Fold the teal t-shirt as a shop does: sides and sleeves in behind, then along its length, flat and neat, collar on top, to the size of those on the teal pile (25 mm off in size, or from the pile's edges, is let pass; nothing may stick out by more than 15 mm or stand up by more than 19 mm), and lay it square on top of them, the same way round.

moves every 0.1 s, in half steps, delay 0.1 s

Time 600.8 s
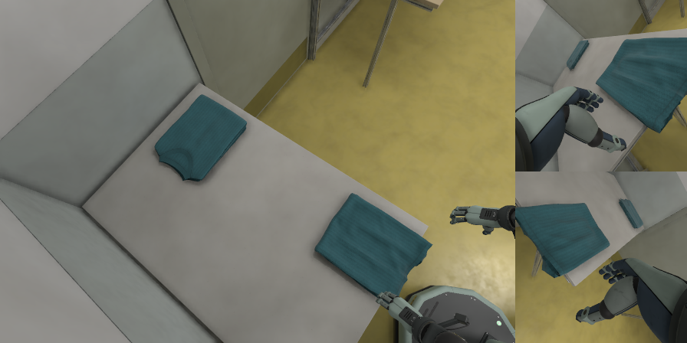C568 R631740291514599493413515547072t513497604i518582605m503581605r489581602e706660299 L571747236501600500568500427072t512503604i518419605m504419605r489418603e584659161

R493512487506496514500t500499500r500501500 L520508491510504507500t500501500i500499500
R493514487507496515500 L518510490511506508500
R491514486507496515500i500501500 L518510490511506508500m500499500r500499499
R491514483507496515500 L518512490512506511500
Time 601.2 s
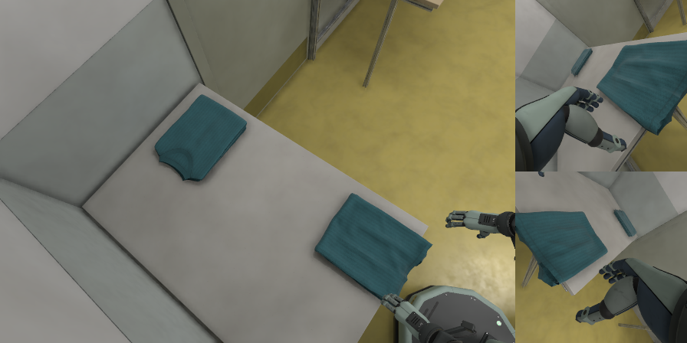C568 R629743289503600497411504545073t512496604i518582605m503582605r489582602e706663301 L575749234495600508565510425074t512504604i518418605m504418605r489418603e583661158

R493516485507496515500m500501500r501501500 L518512490513506510500i500499500
R493518487507496518500 L518512490513506510500r500499500
R493520487507496518500t500499500m500501500r500501500 L518516490514508511500t500501500m500499500
R494520486509496520500r500501500 L520516491516508512500
